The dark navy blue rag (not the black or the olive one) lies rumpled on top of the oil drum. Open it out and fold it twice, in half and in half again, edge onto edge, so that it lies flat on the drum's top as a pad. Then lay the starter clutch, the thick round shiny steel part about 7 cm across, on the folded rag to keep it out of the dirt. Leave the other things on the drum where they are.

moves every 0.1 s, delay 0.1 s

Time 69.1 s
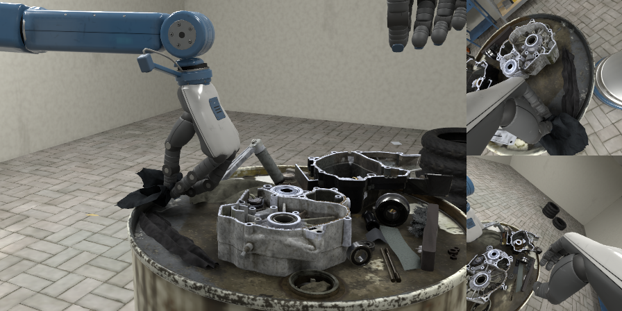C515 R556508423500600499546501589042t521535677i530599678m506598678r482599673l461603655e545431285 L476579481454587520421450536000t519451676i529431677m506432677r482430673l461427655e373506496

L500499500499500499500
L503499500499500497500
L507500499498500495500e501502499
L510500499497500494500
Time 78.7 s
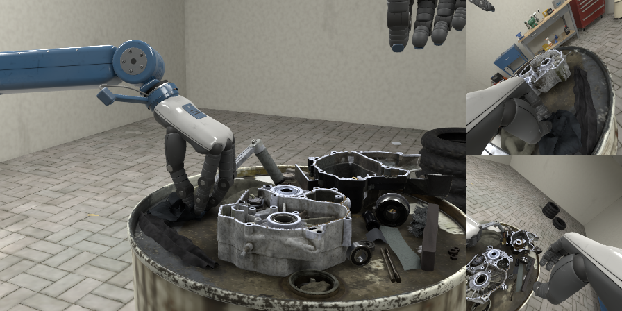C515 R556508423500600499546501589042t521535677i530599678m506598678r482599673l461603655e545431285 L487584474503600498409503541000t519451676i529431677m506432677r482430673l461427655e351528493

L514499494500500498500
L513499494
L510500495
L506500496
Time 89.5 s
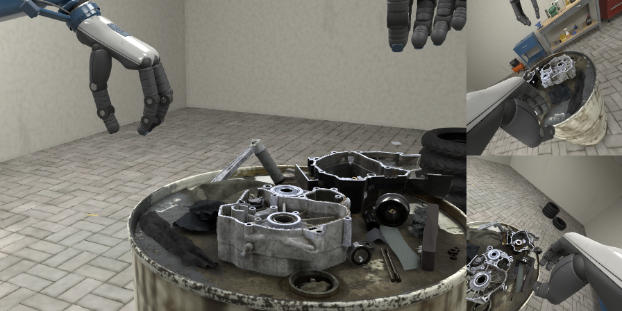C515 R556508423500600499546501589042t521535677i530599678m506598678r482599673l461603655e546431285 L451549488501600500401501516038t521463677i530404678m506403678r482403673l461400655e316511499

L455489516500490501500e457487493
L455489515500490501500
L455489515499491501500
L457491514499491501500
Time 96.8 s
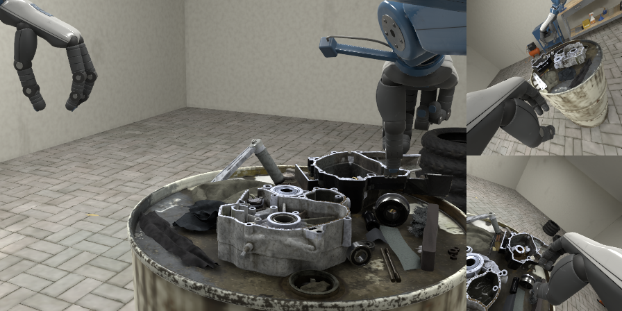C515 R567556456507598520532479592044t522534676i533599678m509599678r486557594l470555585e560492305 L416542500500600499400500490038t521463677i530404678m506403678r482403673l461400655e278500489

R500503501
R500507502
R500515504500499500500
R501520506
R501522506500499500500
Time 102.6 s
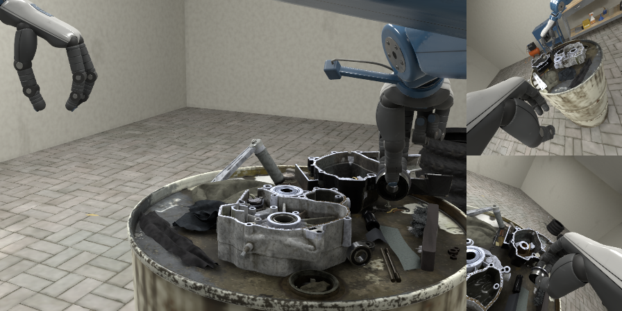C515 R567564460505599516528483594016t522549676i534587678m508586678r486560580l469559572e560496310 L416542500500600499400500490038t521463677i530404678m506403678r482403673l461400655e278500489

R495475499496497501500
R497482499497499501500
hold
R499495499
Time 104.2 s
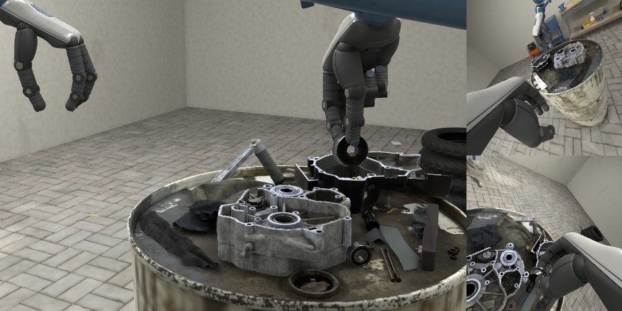C515 R546549462508598482484519597016t522549676i534587678m508586678r486560580l469559572e562495336 L416542500500600499400500490038t521463677i530404678m506403678r482403673l461400655e278501489

R471493506488483498500
R471493506488484498500
R470494505488484498500
R469496505488484497500
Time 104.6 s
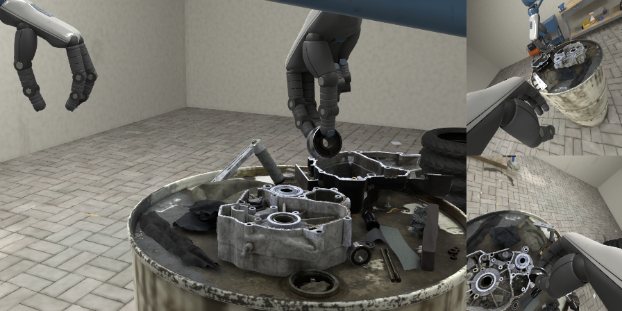C515 R536547464515594470465533587016t522549676i534587678m508586678r486560580l469559572e561495348 L416542500500600499400500490038t521463677i530404678m506403678r482403673l461400655e278500489

R468499504489484494500t502528490m500485493r500501499
R467503504490484493500
R467506503491484492500
R467507502492484491500e487497538
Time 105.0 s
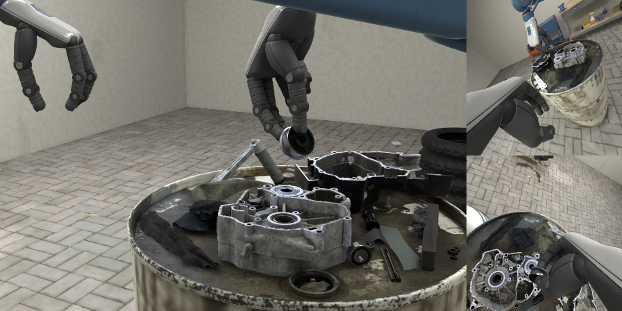C515 R524548466531587462449549571016t521549676i534587677m510586678r486561579l469559572e558495365 L416542500500600499400500490038t521463677i530404678m506403678r482403673l461400655e278500489

R466507501492483491500
R467507502492483491500
R466508502492484491500
R467508501492484491500
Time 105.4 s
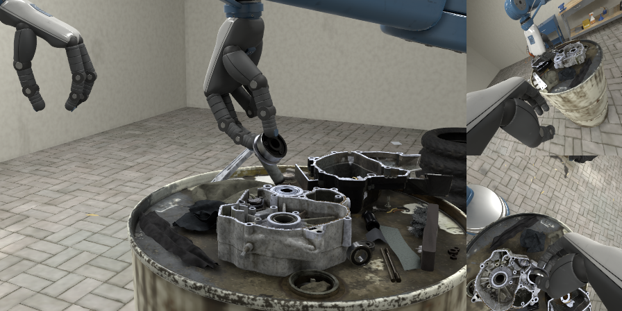C515 R511551467551577462442564551016t521549676i534587677m510586678r486561579l469559572e552494379 L416542500500600499400500490038t521463677i530404678m506403678r482403673l461400655e278500489

R467508501492484492500
R468509500493484492500e480494535
R471511500494485492500e481486533
R474514500495486492500e482483530
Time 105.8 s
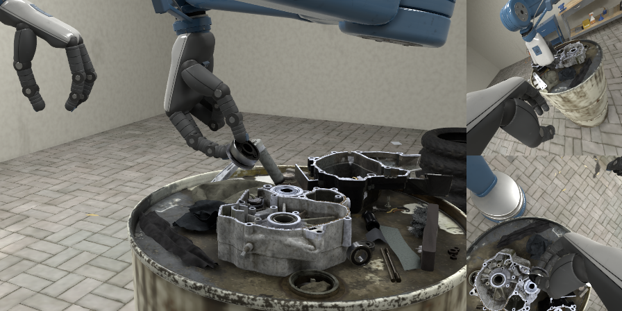C515 R498556468571564469442577527016t521549676i534587677m510586678r486561579l469559572e542492397 L416542500500600499400500490038t521463677i530404678m506403678r482403673l461400655e278500489

R478517500496488494500e483485526
R482518500498491495500e485495520
R489514500499493497500e489503513
R493510499500495498500e493504508
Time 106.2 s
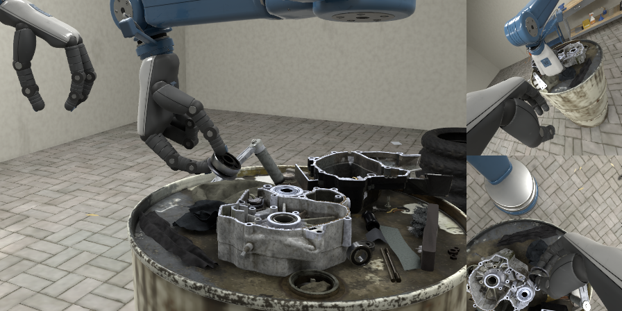C515 R491562469579557477446582516016t521549676i534587677m510586678r486561579l469559572e537488404 L416542501500600499400500490038t521463677i530404678m506403678r482403673l461400655e278500489

R497504499
R498500499
hold
hold
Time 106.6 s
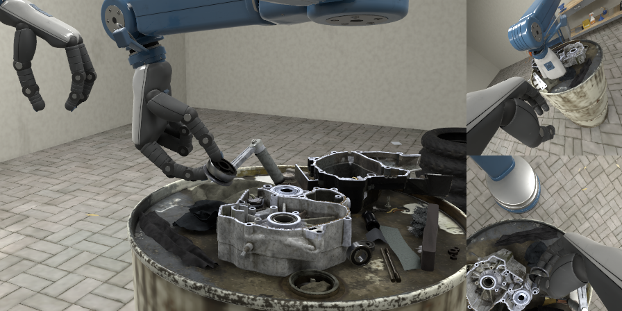C515 R489564469581556480446583514016t521549676i534587677m510586678r486561579l469559572e536489406 L416542500500600499400500490038t521463677i530404678m506403678r482403673l461400655e278500489

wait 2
R501499498
R502499497
hold
R501499498
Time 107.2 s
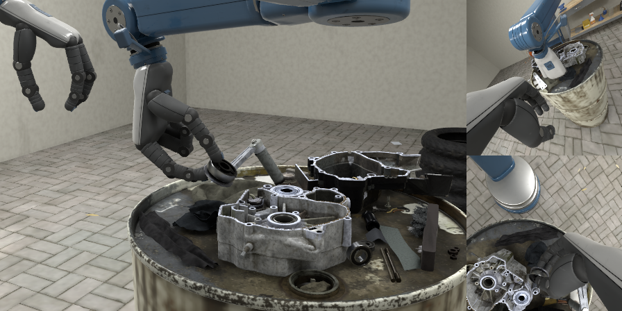C515 R490564469580556480446583514016t521549676i534587677m510586678r486561579l469559572e536489406 L416542501500600499400500490038t521463677i530404678m506403678r482403673l461400655e278500489

R500499499
hold
R500500499
R500503498
R501508498
R501513498
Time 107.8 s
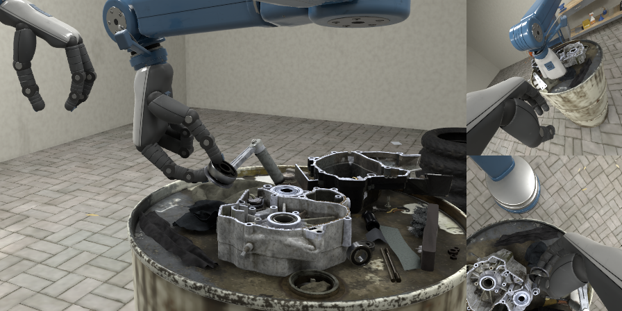C515 R490566469580556480446583514016t521549676i534587677m510586678r486561579l469559572e536490406 L416542501500600499400500490038t521463677i530404678m506403678r482403673l461400655e278500489

R502517498
R501518498
R501517498t503528489i498487496m498484493
R501512498
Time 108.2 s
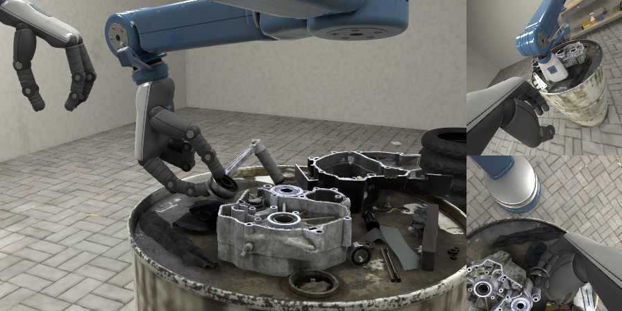C515 R490572469580556479446583514016t521549676i534587677m510586678r486561579l469559572e536493406 L416542501500600499400500490038t521463677i530404678m506403678r482403673l461400655e278500489

R501506498
R500501499500500500500
Rt503529489i497485495m499485493
hold
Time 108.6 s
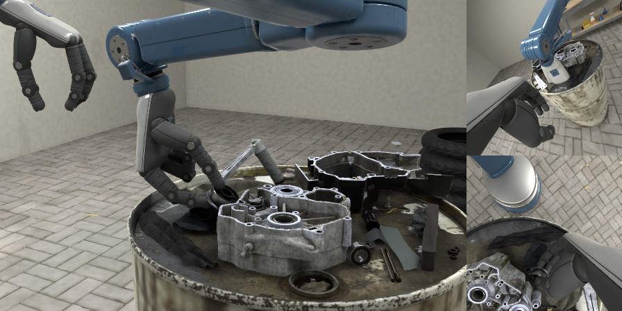C515 R491576469580556479446583514016t522549676i534588678m509586678r486561579l469559572e535495405 L416542500500600499400500490038t521463677i530404678m506403678r482403673l461400655e278500489

hold
R501499498
R501501498
R500503498
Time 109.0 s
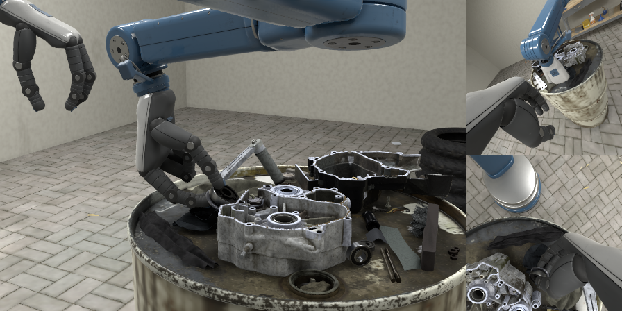C515 R491576469580556479446583514016t522549676i533588678m508586678r486561579l469559572e535496406 L416542501500600499400500490038t521463677i530404678m506403678r482403673l461400655e278500489

R500504499
R500504499
R500504499
R500504498
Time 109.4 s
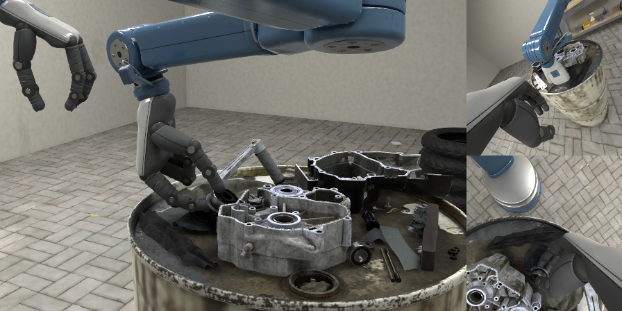C515 R491578469580556479446583514016t522549676i533588678m508586678r486561579l469559572e535497406 L416542500500600499400500490038t521463677i530404678m506403678r482403673l461400655e278500489

R500504498
R500504499
R500504499
R500498499
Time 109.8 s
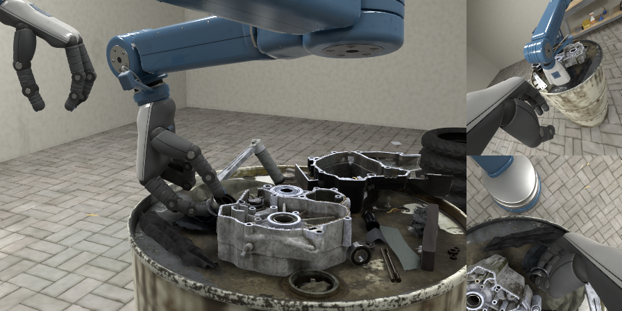C515 R491580469581555479446583514016t522549676i533588678m508586678r486561579l469559572e534498406 L416542500500600499400500490038t521463677i530404678m506403678r482403673l461400655e278500489

hold
hold
R501499498
hold
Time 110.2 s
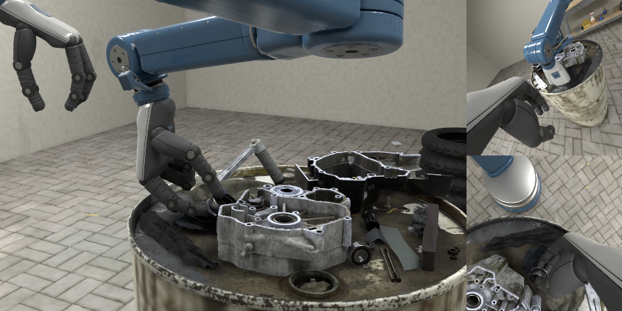C515 R491580469581556479446583514016t522549676i533588678m508586678r486561579l469559572e535498406 L416542501500600499400500490038t521463677i530404678m506403678r482403673l461400655e278500489

hold
R500498499501500502500
R500498499501500503500t502521492i499489496m500490495r499500502l501499502
R500496498501500505500t501503498i500501499m500502498r500499505l501498505
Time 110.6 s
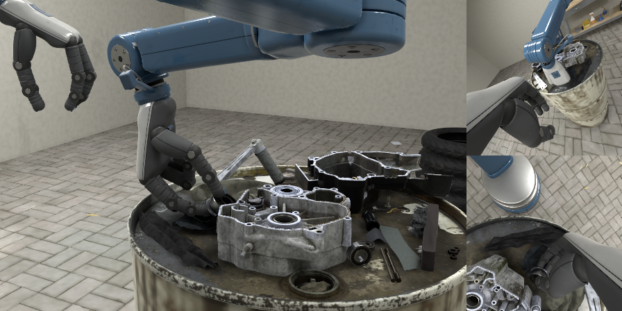C515 R491580469580557480445582514016t522549676i533588678m508586678r486561579l469559572e535498405 L416542501500600499400500490038t521463677i530404678m506403678r482403673l461400655e278500489

R500494498502500507500t500487501i501510501m500511500r500497511l501498507
R500493499503500509500t500484501i500512500m500513500r500498506l501497509
R501494498502500509500t500484502i500510501m500512501
R501495499502499507500t500494500i500504500r500500503
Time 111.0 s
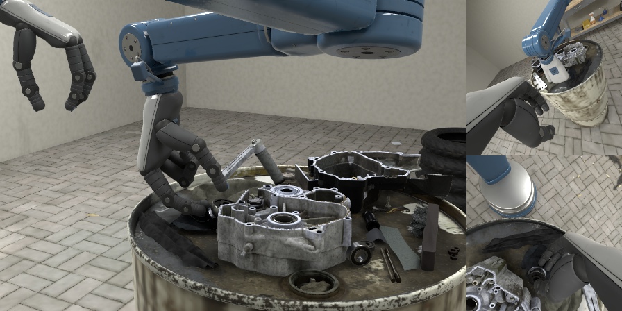C515 R490578469572567482435574516044t521534677i533600678m509600678r486558589l470555583e540498399 L416542500500600499400500490038t521463677i530404678m506403678r482403673l461400655e278500489

R501497499501500504500i501500500m500501500l500500502
R500498499501500502500i500499500m500498500r500500503
Rr500500502
Rr500499502
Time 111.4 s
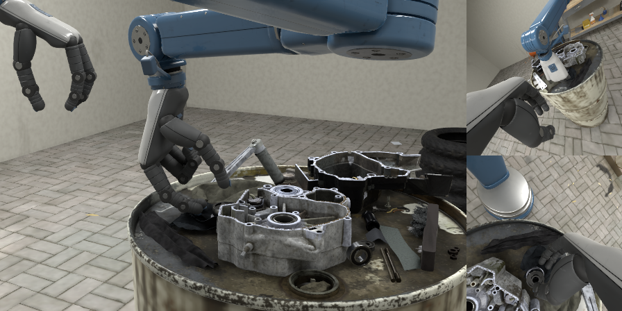C515 R490578469570570483432572517045t522533676i534600678m509600678r486558592l469555584e541498397 L416542500500600499400500490038t521463677i530404678m506403678r482403673l461400655e278500489

Rl501500500
hold
R499499499
R498499499500500501500
R496498499501500503500
R495498500501500504500
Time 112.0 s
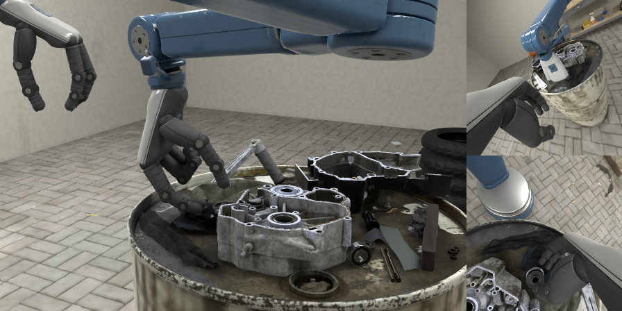C515 R489578469569570483432571517045t522533676i533600678m509600678r486557594l470555585e541498397 L416542500500600499400500490038t521463677i530404678m506403678r482403673l461400655e278500489

R494498500501500505500
R493498501501500505500
R493497501502500505500
R493497501502500505500
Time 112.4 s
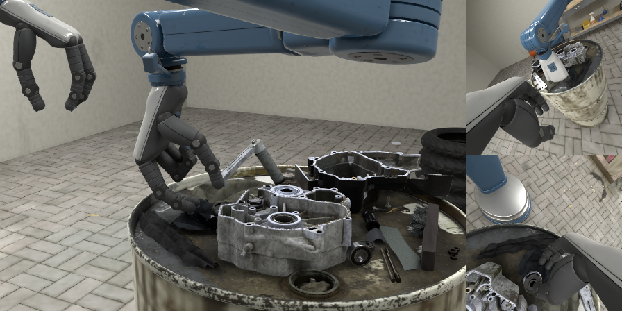C515 R487578470565575484428567518045t522533676i533600678m509600678r486557594l470555585e542499396 L416542500500600499400500490038t521463677i530404678m506403678r482403673l461400655e278500489

R494498500502500505500
R494498500501500505500
R496498499501500504500
R497499499501500503500
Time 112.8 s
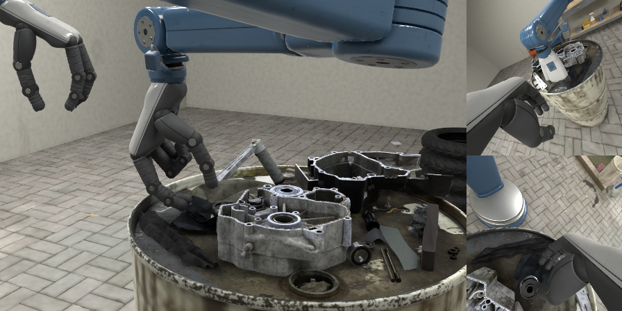C515 R483577471559580486423560519045t522533676i533600678m509600678r486557594l470555585e543500394 L416542500500600499400500490038t521463677i530404678m506403678r482403673l461400655e278500489

R499499499
R500499499
hold
hold
R500496499500500502500
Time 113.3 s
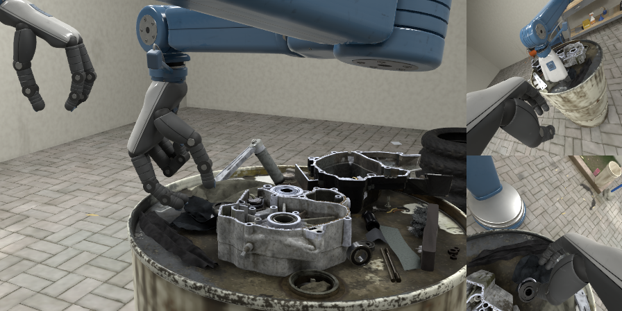C515 R483577471557581486422559520045t522533676i533600678m509600678r486557594l470555585e543500394 L416542500500600499400500490038t521463677i530404678m506403678r482403673l461400655e278500489

R499491499501500503500
R498485499501500505500
R497479499502500507500
R499472499502500509500
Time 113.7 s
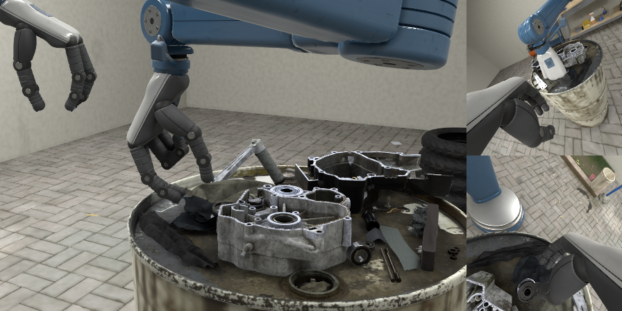C515 R482573471553584487419554520045t522533676i533600678m509600678r486557594l470555585e544500392 L416542500500600499400500490038t521463677i530404678m506403678r482403673l461400655e278500489

R500465498502500510500e510488488
R501461498503500511500
R502461498503500511500
R502469498502501509500
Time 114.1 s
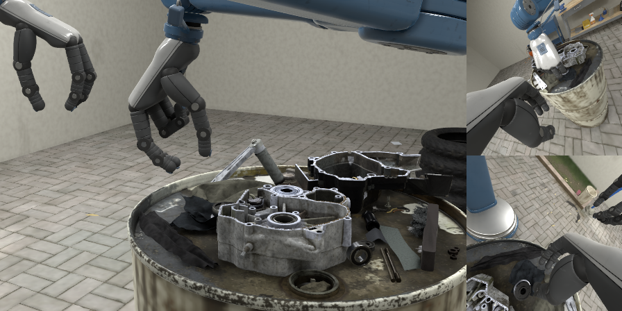C515 R481559471540591491411541522045t522533676i533600678m509600678r486557594l470555585e548496387 L416542500500600499400500490038t521463677i530404678m506403678r482403673l461400655e278500489

R502479499500501506500
R501489499
hold
R499499499500500500500
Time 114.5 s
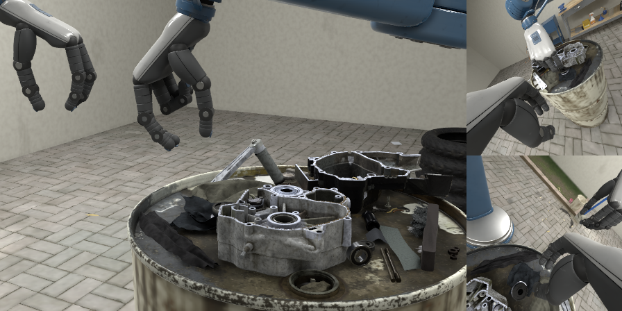C515 R481552471533594492409534523045t522533676i533600678m509600678r486557594l470555585e550494383 L416542500500600499400500490038t521463677i530404678m506403678r482403673l461400655e278500489

hold
hold
Lt500506501i501492502m500497501r500501499
Lt500521503i502478503m500484502r501517490l502508498
Lt500538501i503462501m501468502r503536466l507532483
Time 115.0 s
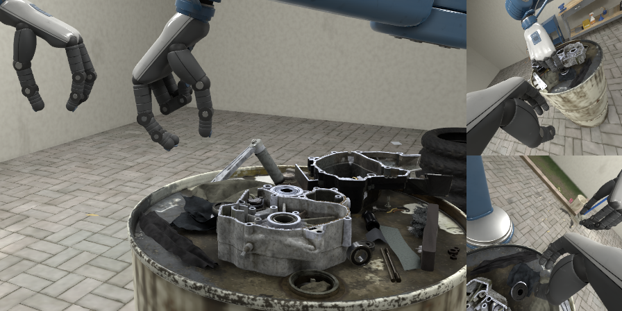C515 R481552471533594492409534523045t522533676i533600678m509600678r486557594l470555585e550494383 L416542500500600499400500490054t521471678i531393681m506398679r482409670l461402655e278500489

Lt500541498i503463498m502460500r504537437l510545455
Lt500531496i502476497m503467498r503520442l507530443
Li501487496m502480497r501503466l501509456
Lr500498486l500499476
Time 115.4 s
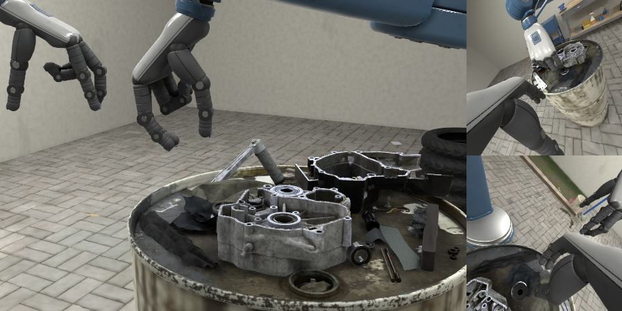C515 R481552471533594492409534523045t522533676i533600678m509600678r486557594l470555585e550494383 L416542500500600499400500490135t521513676i534356679m509356679r486445604l470446601e278500489

Ll501500494
Lr500500497l501500497
R503498497 L502499498t500493501i500498499m500503500r500499498l500500497
R508496494500502501500 L508500495500498500500t500490501i500501499m500507500
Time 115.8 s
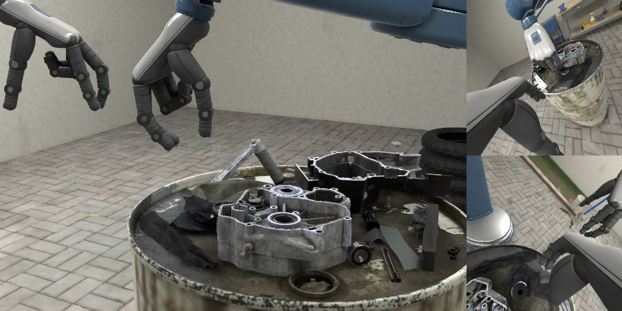C515 R481552471533594492409534523045t522533676i533600678m509600678r486557594l470555585e551494383 L416542500500600499400500490136t521514676i533359679m509352678r486444595l470445586e278500489

R516492488501505502500 L517502492500496500500t500488501i500504499m500510500
R527487481502508503500 L528503487500493500500t500490500i501503498m500510500
R536482476502510504500 L536504483501491500500t500490500m500510500
R541480473501512505500e518490453 L541505481501490500500t500490500i500504499m500510500
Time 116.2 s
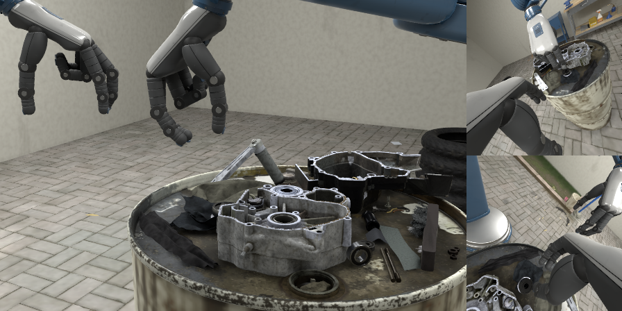C515 R489548466530595491410531531045t522533676i533600678m509600678r486557594l470555585e554493375 L424543497501600499401500483114t521500677i534365679m509363678r486443594l470445585e284503492

R541480472501513505500 L542505481501489500500t500489500i500507500m500511500
R541482472502513504500 L542506482500489500500t500489500i500510500m500511500
R541485472502513504500 L542506482501489500500t500489500i500510500m500511500
R542488472502513504500 L541506482501489500500t500497500i500510500m500510500e553512508
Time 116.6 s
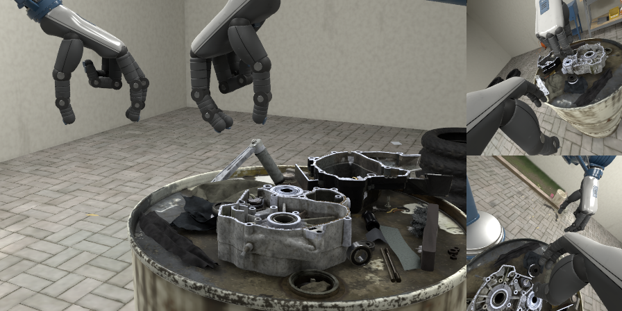C515 R506541454521597489415524548045t522533676i533600678m509600678r486557594l470555585e561489353 L442546490500600498405500467089t521486677i534374678m509377678r486443594l470445585e303508497

R543490471502513504500 L541506481501489500500t500497500i500510500m500505500e553510506
R543491471503513504500 L540506482501489500500t500498500i500504500m500504500
R543490471503513503500 L539509483501489500500i500504500
R542491471503513503500 L537511484501489499500t500498500i500501500m500503500r500500499
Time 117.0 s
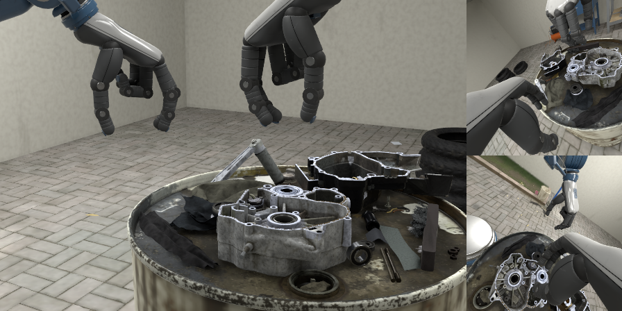C515 R524537443513599490425516564045t522533676i533600678m509600678r486557594l470555585e564486329 L459549483499600499412499453076t521482677i534384678m509385678r486443594l470445585e324513500

R540491472502513503500 L535513484501488499500t500501500m500501500r499500500
R538491473502512503500 L534514485501488500500t500499500i500501500m500499500
R532492477502511503500 L534515485501487500500m500499500e549510491
R523495484502508502500 L534516485501487500500t500499500
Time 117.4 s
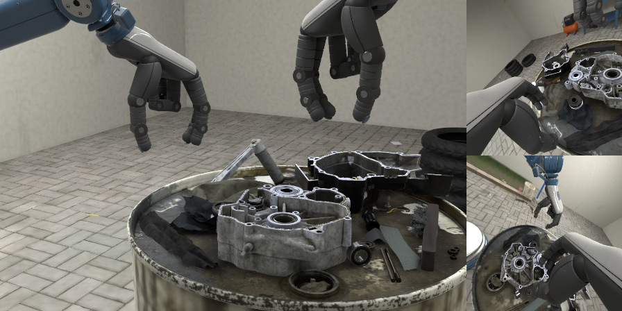C515 R541534431507599492437510577045t522533676i533600678m509600678r486557594l470555585e562482309 L474555477500600499421499438074t521481677i533386678m509386678r486443594l470445585e344519498

R512497491501504501500 L534515485501488500500
R504498496 L534515485501488500500
L531515486501489499500
L526517488501490499500
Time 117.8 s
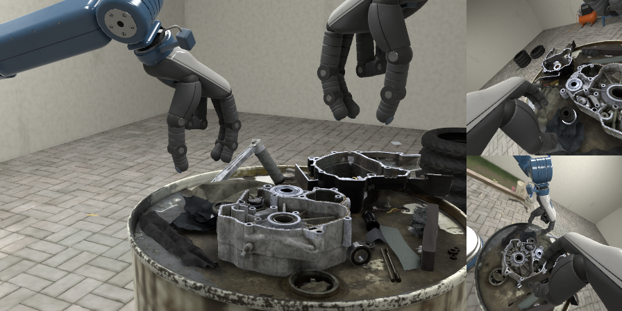C515 R546533428504600493441508581045t522533676i533600678m509600678r486557594l470555585e560480301 L491562470500600499435499424073t521481677i533386678m509386678r485443594l470445585e368524490

L519518491501492499500e526508486
L512519493501495500500
L507517496501497500500
L504513497500497499500
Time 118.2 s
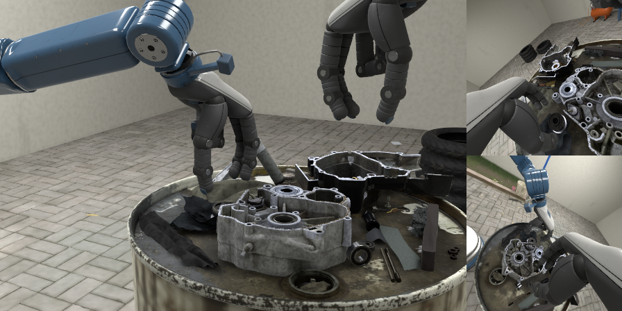C515 R546533428505600493441508580045t522533676i533600678m509600678r486557594l470555585e560480301 L497570468499600499442499419073t521481677i534386678m509386678r485443594l470445585e375527486

L502507498
hold
L499500499
hold
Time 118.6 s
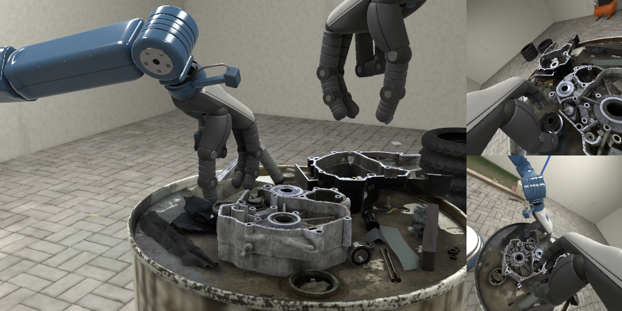C515 R546533428505600493441508580045t522533676i533600678m509600678r486557594l470555585e560480301 L499573467500600499444500417073t521481677i534386678m509386678r485443594l470445585e376529484

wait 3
R497498500
hold
R497498501
hold
hold
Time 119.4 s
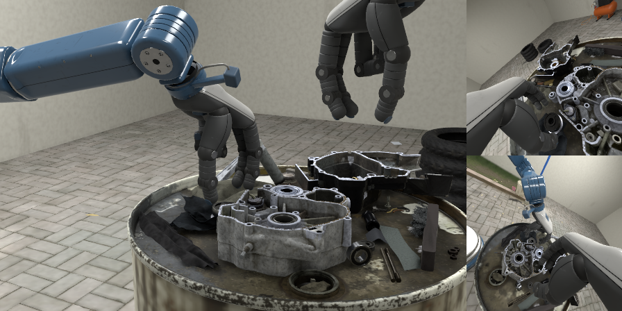C515 R545533428505600493441508580045t522533676i533600678m509600678r486557594l470555585e560480302 L499573467500600499443500417073t521481677i534386678m509386678r485443594l470445585e376529484

L499502500499500501500
L498506501
L498511502497500502500
L498514502496500502500
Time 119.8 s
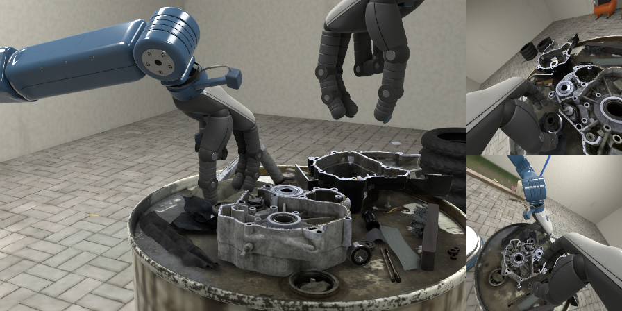C515 R545533428505600493441508580045t522533676i533600678m509600678r486557594l470555585e560480302 L498575467499600498444498418073t521481677i534386678m509386678r485443594l470445585e376530484

L499512502497500502500
L499508501498500501500
hold
hold
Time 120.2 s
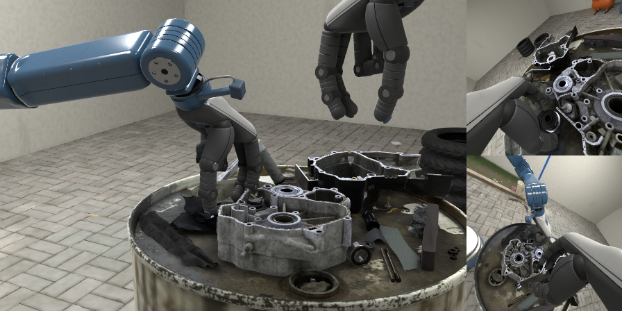C515 R545533429505600493441508580045t522533676i533600678m509600678r486557594l470555585e560480302 L498580468496600493444492418073t521481677i534386678m509386678r485443594l470445585e376532483

hold
L498500500
L498502500
L498503500
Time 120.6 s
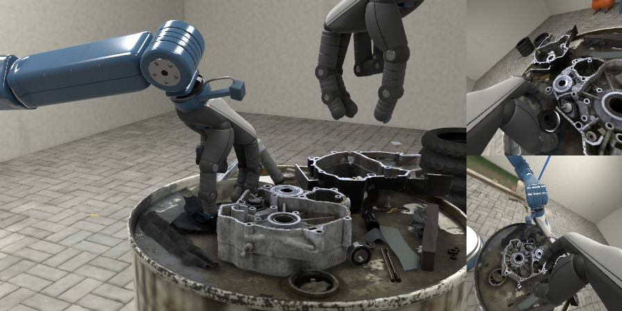C515 R545533428505600493441508580045t522533676i533600678m509600678r486557594l470555585e560480302 L498580468496600494444493418073t521481677i534386678m509386678r485443594l470445585e376532483

L499503499
L499503499e503498500
L499504499
L499504500
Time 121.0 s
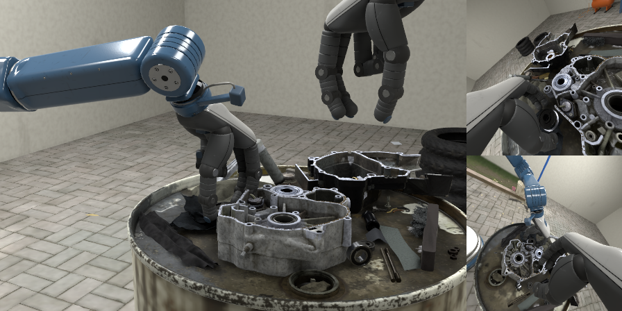C515 R545533428505600493441508580045t522533676i533600678m509600678r486557594l470555585e560480302 L498582468496600494444493418073t521481677i534386678m509386678r485443594l470445585e376532483

L498504499
L498502499
hold
hold
